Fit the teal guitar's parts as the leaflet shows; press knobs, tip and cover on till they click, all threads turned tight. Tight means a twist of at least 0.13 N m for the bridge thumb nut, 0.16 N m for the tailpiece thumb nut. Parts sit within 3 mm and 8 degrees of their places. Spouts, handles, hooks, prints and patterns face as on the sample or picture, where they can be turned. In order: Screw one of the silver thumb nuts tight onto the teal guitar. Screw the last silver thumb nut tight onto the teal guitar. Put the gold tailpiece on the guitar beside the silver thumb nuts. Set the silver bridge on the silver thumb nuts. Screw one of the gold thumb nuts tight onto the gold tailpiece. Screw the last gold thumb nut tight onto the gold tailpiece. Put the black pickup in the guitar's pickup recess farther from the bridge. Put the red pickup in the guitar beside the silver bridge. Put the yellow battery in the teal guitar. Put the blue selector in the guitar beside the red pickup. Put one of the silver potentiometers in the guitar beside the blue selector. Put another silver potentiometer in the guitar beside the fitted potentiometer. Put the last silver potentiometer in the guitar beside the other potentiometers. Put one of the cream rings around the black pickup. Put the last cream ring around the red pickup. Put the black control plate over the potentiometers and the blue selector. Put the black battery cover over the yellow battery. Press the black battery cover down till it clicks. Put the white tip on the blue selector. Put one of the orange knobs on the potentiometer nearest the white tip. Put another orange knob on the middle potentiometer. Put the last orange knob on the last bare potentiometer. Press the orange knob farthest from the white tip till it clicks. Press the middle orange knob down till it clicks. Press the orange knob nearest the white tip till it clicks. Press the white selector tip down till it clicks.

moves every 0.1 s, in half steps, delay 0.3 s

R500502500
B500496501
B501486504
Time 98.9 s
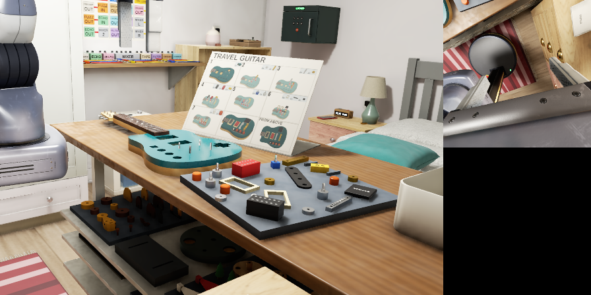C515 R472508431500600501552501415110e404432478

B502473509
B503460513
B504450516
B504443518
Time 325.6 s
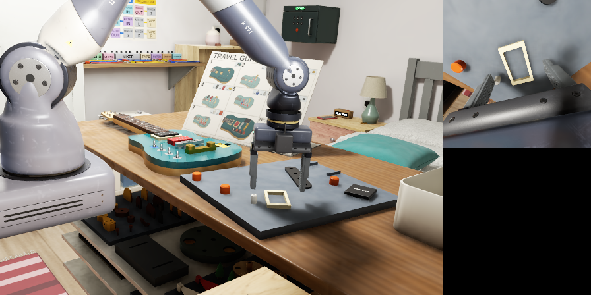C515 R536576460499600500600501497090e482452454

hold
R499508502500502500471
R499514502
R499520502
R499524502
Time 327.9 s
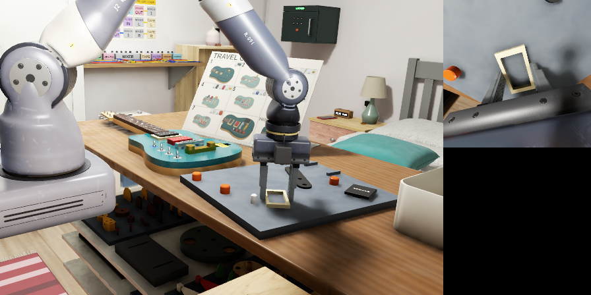C515 R536581461499600501600501497046e486455454

R451460574502520501500
R445480586500524500500
R443492590500526500500
R440500591502526501500
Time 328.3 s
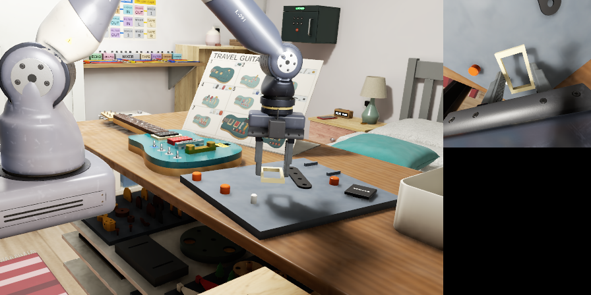C515 R532569467500600500600500491046e476448456

R440502591502526501500
R439502592500526500500
R441502589500524500500
R441502589502524501500
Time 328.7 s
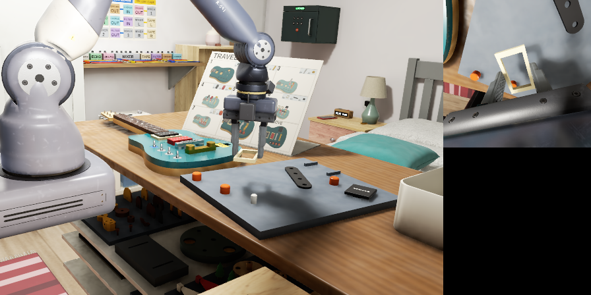C515 R520566486500600500596500472046e468444465

R441502589502526501500
R441502589502526501500
R440502591502526501500
R439502592502526501500
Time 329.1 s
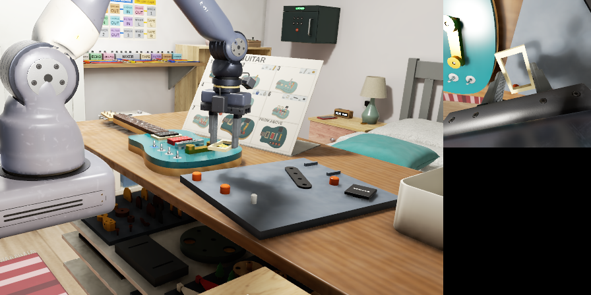C515 R507566505500600500589500454046e462444474

R441502589500526500500
R443504590500526500500
R443506590502524501500
R445512582502522501500
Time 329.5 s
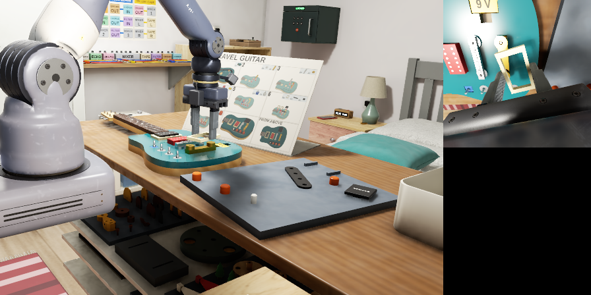C515 R494566525499600500578501438046e457446484

R453520570502520501500
R471524544502514501500
R486524520
R495514506
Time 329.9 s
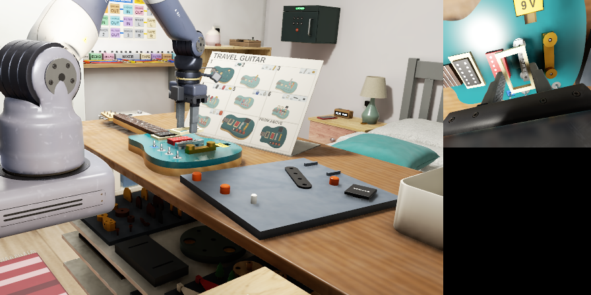C515 R481567544499600500565500424046e451450494

hold
hold
R497502501
hold
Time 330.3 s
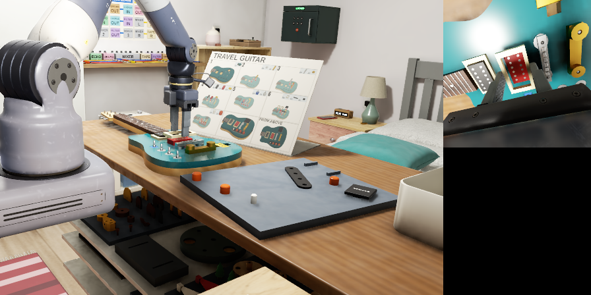C515 R477572550499600501560501420046e451453499

hold
R498502499
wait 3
R499510502
R498516504
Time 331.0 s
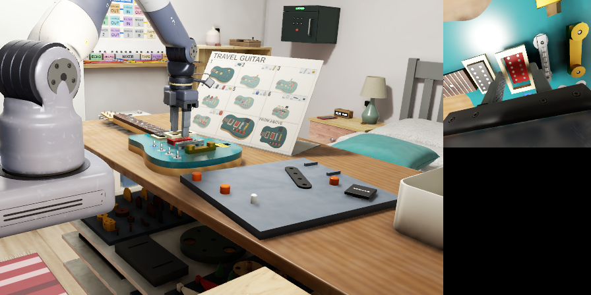C515 R477572550499600501561501420046e451453499

R498514504
R499510502
R500512500
R497514501
R497516501
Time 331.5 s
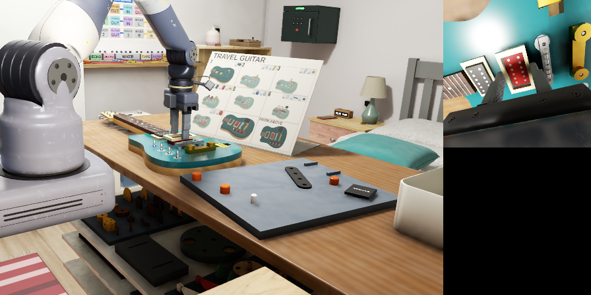C515 R477574550499600501560501420046e451454500

R497516501
hold
hold
R499504502500500500510
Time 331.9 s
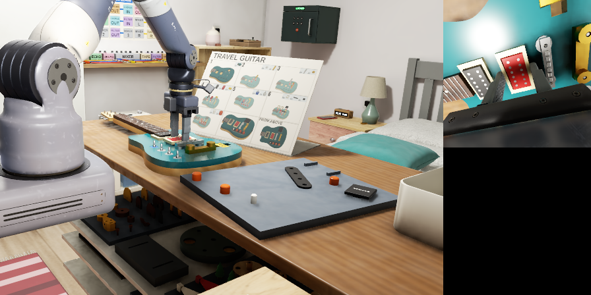C515 R477576550499600501560501420046e452456501

R499504502500502500508
hold
hold
R497500501
